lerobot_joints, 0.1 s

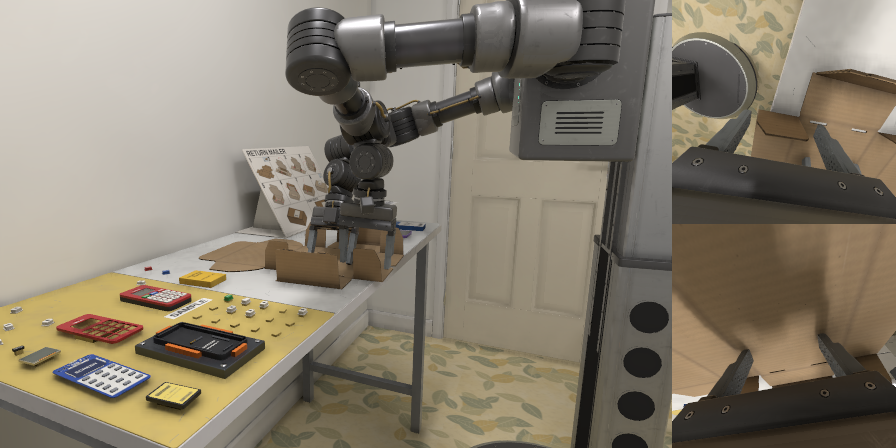R joints 72 9 -96 78 -53 -5 65, 527 41 18, 1 44 -90, -100 3 0, 90. L joints 90 16 -117 117 -66 -15 96, 416 130 47, 6 0 -100, 100 -3 6, 87. Torso joints 782. Base. Camera 185 1013 308, 31 -93 -20, -95 -32 0
{"right_j1.pos": 72.4, "right_j2.pos": 9.2, "right_j3.pos": -96.2, "right_j4.pos": 77.6, "right_j5.pos": -52.9, "right_j6.pos": -4.7, "right_j7.pos": 65.2, "right_grip.pos": 82, "left_j1.pos": 89.6, "left_j2.pos": 16.2, "left_j3.pos": -116.8, "left_j4.pos": 116.7, "left_j5.pos": -66.2, "left_j6.pos": -15.2, "left_j7.pos": 96.4, "left_grip.pos": 79, "t1.pos": 781.5, "forward.pos": 0.0, "left.pos": 0.0, "turn_left.pos": 0.0}

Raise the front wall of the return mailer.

{"right_j1.pos": 72.0, "right_j2.pos": 8.7, "right_j3.pos": -96.7, "right_j4.pos": 76.4, "right_j5.pos": -52.5, "right_j6.pos": -4.4, "right_j7.pos": 64.2, "right_grip.pos": 82, "left_j1.pos": 89.6, "left_j2.pos": 16.4, "left_j3.pos": -116.8, "left_j4.pos": 116.1, "left_j5.pos": -66.0, "left_j6.pos": -14.9, "left_j7.pos": 95.6, "left_grip.pos": 79, "t1.pos": 781.0, "forward.pos": 0.0, "left.pos": 0.0, "turn_left.pos": 0.0}
